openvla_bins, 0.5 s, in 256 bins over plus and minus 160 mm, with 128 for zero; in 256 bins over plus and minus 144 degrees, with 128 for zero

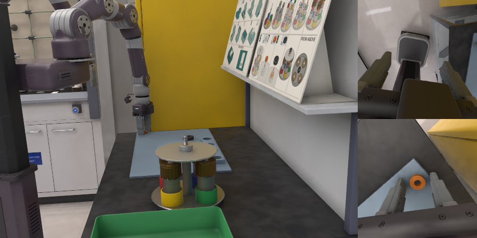R -150 50 1644, 5 97 22, 44 -22 87, 47. L -419 -153 1638, 4 97 23, 96 3 -29, 94. Base. Camera 442, -4 -97 -23

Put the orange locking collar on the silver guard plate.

128 128 128 128 128 128 0 128 128 128 128 128 128 255 128 128 128
